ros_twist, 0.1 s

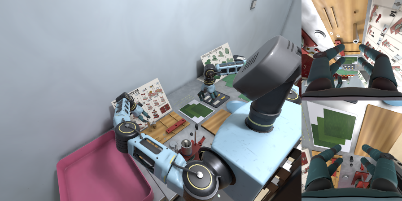R 443 -298 176, 0 0 -100, -98 -22 0, 46, tips 18 -31 131, 19 31 131, -19 31 131, -19 -31 131. L 611 111 180, -4 -43 -90, 100 -7 -1, 32, tips 18 24 131, 19 -24 131, -19 -24 131, -19 23 131. Base. Camera -33 374 832, 71 -36 -61, -56 -81 -17

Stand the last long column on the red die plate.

right_twist: {linear: {x: 0.000, y: 0.000, z: 0.000}, angular: {x: 0.00, y: 0.00, z: 0.00}}
right_gripper: {position: 0.047}
right_thumb: {thumb_x: 0.000, thumb_y: 0.000, thumb_z: 0.000}
right_index: {index_x: 0.000, index_y: 0.000, index_z: 0.000}
right_middle: {middle_x: 0.000, middle_y: 0.000, middle_z: 0.000}
right_ring: {ring_x: 0.000, ring_y: 0.000, ring_z: 0.000}
left_twist: {linear: {x: 0.009, y: 0.004, z: -0.053}, angular: {x: 0.00, y: 0.00, z: 0.00}}
left_gripper: {position: 0.031}
left_thumb: {thumb_x: 0.000, thumb_y: 0.000, thumb_z: 0.000}
left_index: {index_x: 0.000, index_y: 0.000, index_z: 0.000}
left_middle: {middle_x: 0.000, middle_y: 0.000, middle_z: 0.000}
left_ring: {ring_x: 0.000, ring_y: 0.000, ring_z: 0.000}
cmd_vel: {linear: {x: 0.000, y: 0.000}, angular: {z: 0.00}}
